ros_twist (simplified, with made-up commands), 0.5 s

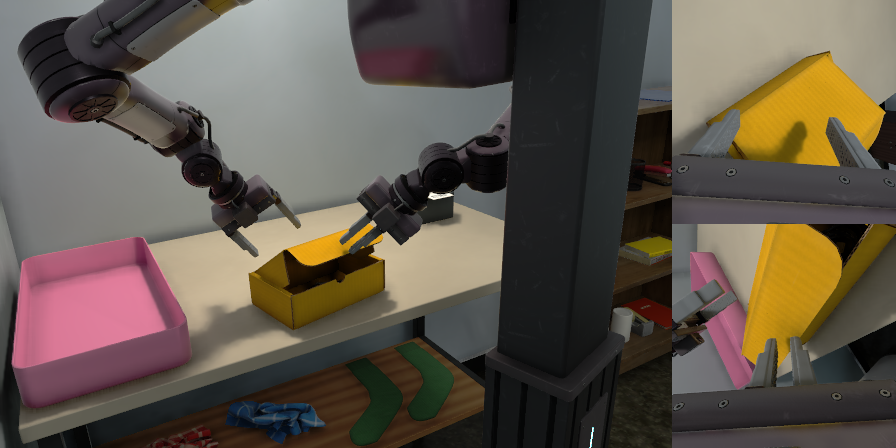R 274 -6 147, 64 38 -67, -55 -38 -74, 13. L 434 46 135, -7 -60 -80, -55 -65 53, 91. Base. Camera -373 616 500, 70 -63 -33, -68 -73 -5

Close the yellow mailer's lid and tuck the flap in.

right_twist: {linear: {x: -0.001, y: -0.002, z: 0.001}, angular: {x: 0.00, y: 0.00, z: 0.00}}
right_gripper: {position: 0.007}
left_twist: {linear: {x: 0.013, y: -0.140, z: -0.026}, angular: {x: 0.00, y: 0.00, z: 0.00}}
left_gripper: {position: 0.091}
cmd_vel: {linear: {x: 0.000, y: 0.000}, angular: {z: 0.000}}
